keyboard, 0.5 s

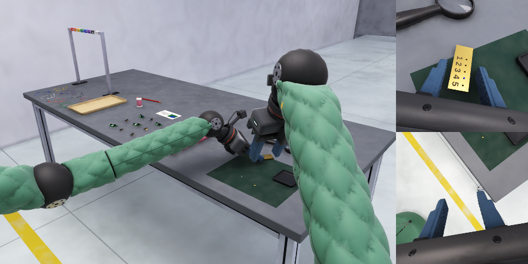R 138 328 622, -15 91 39, 94 0 35, 46. L 193 530 995, 78 61 13, 16 0 -99, 46. Camera 550, -1 41 91, 100 2 0

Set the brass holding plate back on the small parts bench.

L> r76 z24
